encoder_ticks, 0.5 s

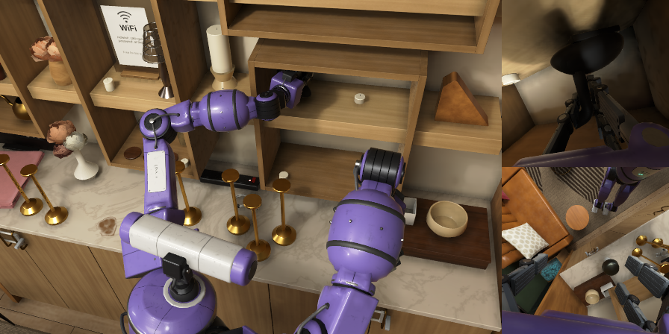R joints 166 69 -118 81 -40 112 -141, 408 -196 1550, 0 0 -100, 0 100 0, 128. L joints 141 90 -114 99 -139 62 -109, 678 457 1536, 86 49 -15, -47 87 15, 21. Torso joints 537. Camera -45 -620 2422, 29 64 -71, 87 -49 -8
3936,2833,705,2968,1595,3319,446,128,3648,3074,756,3180,466,2758,810,21,537

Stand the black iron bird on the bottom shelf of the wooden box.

3935,2836,705,2971,1595,3318,446,128,3650,3072,758,3180,458,2762,802,0,538
